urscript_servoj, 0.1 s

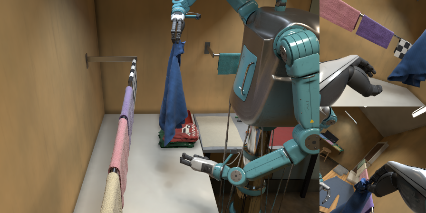R joints 144 37 -146 116 37 27 74, 395 -50 695, 9 48 -87, 19 85 49, 0, tips 16 42 123, 21 56 125, 4 53 123. L joints -19 14 -4 77 140 -40 -68, 336 163 266, 35 -89 -29, -93 -28 -24, 37, tips 15 -21 124, 21 -73 126, 4 -73 125. Torso joints 623. Base. Camera 453 1142 986, 1 -89 -45, -100 -1 0
servoj([2.5180, 0.6440, -2.5537, 2.0202, 0.6464, 0.4673, 1.2931]) # right
rq_move(255) # right
set_thumb([0.016, 0.042, 0.123]) # right
set_index([0.021, 0.056, 0.125]) # right
set_middle([0.004, 0.053, 0.123]) # right
servoj([-0.3274, 0.2417, -0.0775, 1.3457, 2.4418, -0.7020, -1.1949]) # left
rq_move(157) # left
set_thumb([0.015, -0.021, 0.124]) # left
set_index([0.021, -0.073, 0.126]) # left
set_middle([0.004, -0.073, 0.125]) # left
set_torso([0.623])
set_base([0.000, 0.000, 0.0000])

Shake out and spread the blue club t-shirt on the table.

servoj([2.4568, 0.6285, -2.5226, 1.9011, 0.5348, 0.6543, 1.3426]) # right
set_thumb([0.017, 0.056, 0.117]) # right
set_index([0.020, 0.044, 0.120]) # right
set_middle([0.004, 0.052, 0.122]) # right
servoj([-0.3027, 0.2401, -0.0854, 1.3137, 2.4128, -0.7174, -1.0986]) # left
set_index([0.021, -0.072, 0.126]) # left
set_middle([0.004, -0.073, 0.126]) # left
set_base([0.000, 0.000, -0.0005])
